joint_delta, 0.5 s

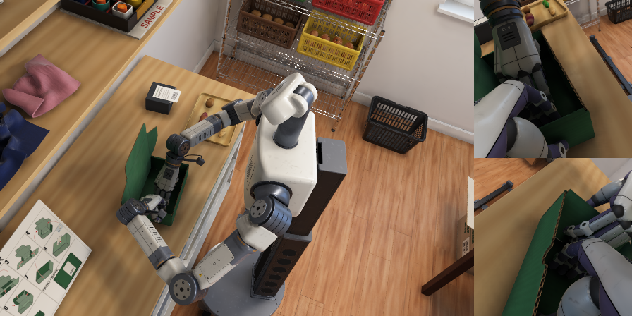R joints 22 35 -49 112 55 -64 -27, 402 -58 867, 1 0 -100, 23 97 0, 63, tips 15 8 124, 21 86 125, 4 87 125, -13 87 121, -27 89 109. L joints 38 29 -54 92 87 -80 -46, 415 55 894, -30 0 -95, 9 100 -3, 26, tips 16 -27 123, 21 -67 125, 4 -69 125, -12 -71 121, -27 -67 109. Torso joints 795. Base. Camera 275 860 2366, -7 -61 -79, -98 -9 15

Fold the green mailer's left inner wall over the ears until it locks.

R498498497490501503494507t500497500i500501500m499507501l500500500 L495498502478511498485480t501482495i500509498m501507498r500504500l500502500 B500500500
